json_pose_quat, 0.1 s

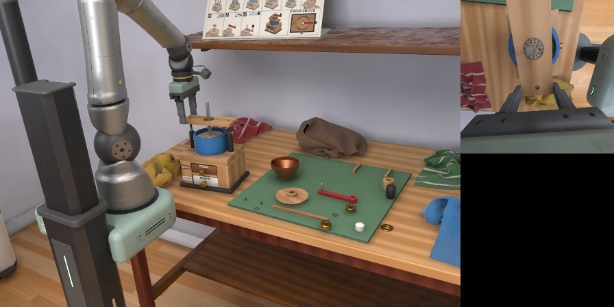R 375 34 221, 0 -1 -100, -99 -13 0, 59. Base. Camera -669 -827 649, 76 52 -39, 53 -84 -8
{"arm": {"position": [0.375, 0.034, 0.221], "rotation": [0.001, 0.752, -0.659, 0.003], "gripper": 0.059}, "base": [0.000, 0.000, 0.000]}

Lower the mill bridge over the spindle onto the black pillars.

{"arm": {"position": [0.376, 0.033, 0.217], "gripper": 0.049}}
